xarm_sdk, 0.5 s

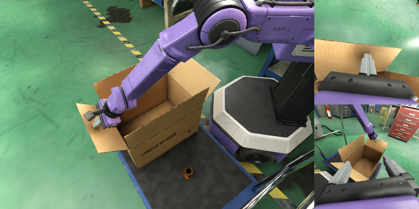R 449 -62 696, 29 88 -39, 94 -17 31, 94. L 721 400 482, 66 12 -75, 52 -79 33, 0. Camera 378 695 1057, 19 -58 -79, -97 -21 -7
right.set_servo_cartesian([449.3, -61.7, 696.2, 141.8, -60.4, 114.1])
right.set_gripper_position(850)
left.set_servo_cartesian([721.2, 399.9, 481.7, 156.0, -35.3, 48.0])
left.set_gripper_position(0)

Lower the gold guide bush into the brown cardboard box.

right.set_servo_cartesian([449.2, -61.5, 696.3, 141.8, -60.4, 114.1])
left.set_servo_cartesian([679.3, 407.8, 537.9, 159.7, -33.9, 45.0])
left.set_gripper_position(4)
